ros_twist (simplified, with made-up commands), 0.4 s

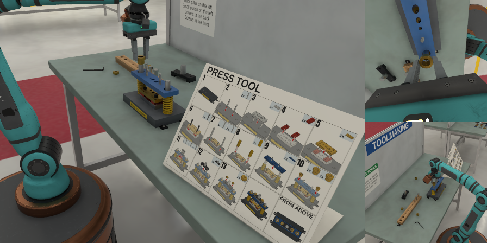R 340 -295 1047, 0 0 -100, -92 39 0, 33. Base. Camera -568 -1053 1418, 74 47 -48, 54 -84 3

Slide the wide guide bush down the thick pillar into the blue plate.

twist: {linear: {x: -0.002, y: 0.001, z: -0.021}, angular: {x: 0.00, y: 0.00, z: 0.00}}
gripper: {position: 0.023}
cmd_vel: {linear: {x: 0.000, y: 0.000}, angular: {z: 0.000}}
